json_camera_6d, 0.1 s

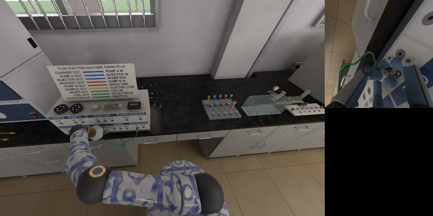R -410 179 799, -2 25 97, -5 -97 25, 14, tips 0 29 102, 8 0 126, -8 0 125. Base. Head -5 47. Camera 749, 0 -68 -73
{"arm": {"position": [-0.410, 0.179, 0.799], "rotation": [-0.999, 0.040, -0.031, -0.046, -0.967, 0.250], "gripper": 0.014, "thumb": [0.000, 0.029, 0.102], "index": [0.008, 0.000, 0.126], "middle": [-0.008, 0.000, 0.125]}, "base": [0.000, 0.000, 0.000], "head": [-0.086, 0.821]}

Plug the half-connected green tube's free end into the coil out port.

{"arm": {"position": [-0.410, 0.179, 0.798], "rotation": [-0.999, 0.039, -0.030, -0.046, -0.967, 0.250], "gripper": 0.012, "thumb": [0.000, 0.028, 0.102], "index": [-0.007, -0.001, 0.115], "middle": [0.007, 0.000, 0.115]}, "base": [0.000, 0.000, 0.000], "head": [-0.087, 0.821]}
